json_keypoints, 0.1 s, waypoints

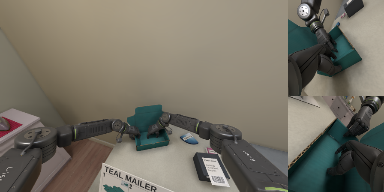R 548 -111 815, 0 1 -100, 0 100 1, 34, tips 13 7 104, 13 70 106, 5 36 62, -8 34 55, -18 31 46. L 530 8 847, 2 -9 -100, -21 97 -9, 7, tips 13 -28 103, 13 -58 106, 5 -37 59, -8 -34 53, -18 -33 48. Base. Camera 140 -10 1450, 83 -8 -55, -10 -100 0
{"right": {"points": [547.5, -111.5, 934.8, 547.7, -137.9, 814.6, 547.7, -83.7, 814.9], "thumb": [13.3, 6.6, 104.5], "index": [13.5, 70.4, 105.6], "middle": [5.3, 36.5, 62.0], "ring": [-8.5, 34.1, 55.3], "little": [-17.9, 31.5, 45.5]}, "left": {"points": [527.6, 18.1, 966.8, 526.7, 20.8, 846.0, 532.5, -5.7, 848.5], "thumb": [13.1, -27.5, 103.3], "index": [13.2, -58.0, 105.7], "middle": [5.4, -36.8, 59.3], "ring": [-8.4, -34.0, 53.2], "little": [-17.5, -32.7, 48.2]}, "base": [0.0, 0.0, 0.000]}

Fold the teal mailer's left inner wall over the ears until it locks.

{"right": {"points": [547.5, -109.2, 926.8, 547.6, -138.9, 807.0, 547.5, -81.7, 806.5], "thumb": [13.1, 5.5, 104.5], "index": [13.2, 74.0, 105.5], "middle": [5.3, 36.5, 62.1], "ring": [-8.6, 34.1, 55.1], "little": [-17.7, 31.5, 45.4]}, "left": {"points": [525.6, 33.4, 966.0, 528.2, 19.2, 846.4, 532.4, 0.0, 850.5], "thumb": [13.2, -28.8, 103.2], "index": [14.0, -50.4, 104.3], "middle": [5.3, -36.7, 60.1], "ring": [-8.6, -34.3, 53.7], "little": [-17.2, -32.7, 48.1]}}
